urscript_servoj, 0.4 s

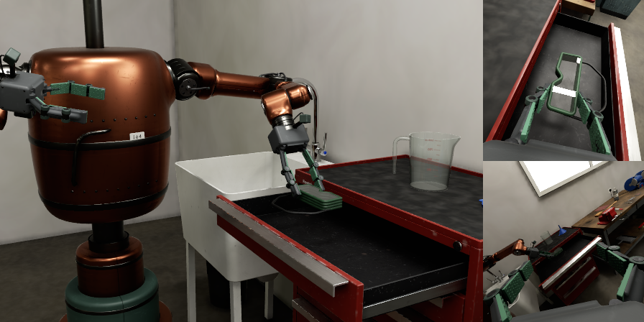R joints 26 40 7 127 -87 67 -6, 459 -91 1230, 39 90 -20, 88 -43 -21, 138. L joints -23 80 22 126 -117 57 31, 459 442 978, 63 0 -77, 0 -100 -1, 62. Torso joints 422. Camera 1549 -287 1349, -88 43 -22, 44 90 -1
servoj([0.4527, 0.7039, 0.1279, 2.2141, -1.5181, 1.1624, -0.1070]) # right
rq_move(0) # right
servoj([-0.3950, 1.3921, 0.3771, 2.2040, -2.0453, 1.0014, 0.5338]) # left
rq_move(140) # left
set_torso([0.422])

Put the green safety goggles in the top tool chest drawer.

servoj([0.4517, 0.7028, 0.1292, 2.2126, -1.5156, 1.1626, -0.1101]) # right
servoj([-0.2920, 1.2893, 0.1080, 2.1459, -2.2519, 0.9152, 0.5586]) # left
rq_move(151) # left
